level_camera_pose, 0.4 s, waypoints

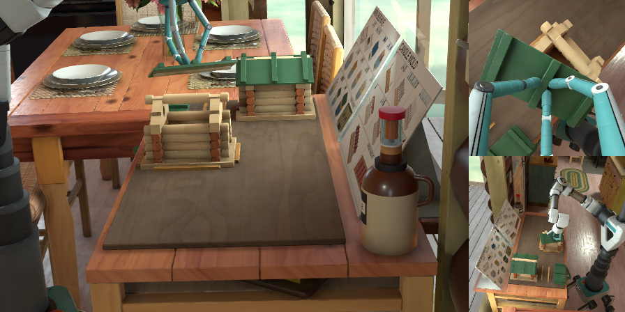R -123 418 1735, 15 91 -40, -96 3 -28, 12, tips 0 -17 199, 9 4 198, -9 5 198. Base. Camera 620, -2 35 94, 100 4 0
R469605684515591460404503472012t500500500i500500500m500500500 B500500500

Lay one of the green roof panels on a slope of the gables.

R468615677504586449400504500000t500515495i495489497m504490497
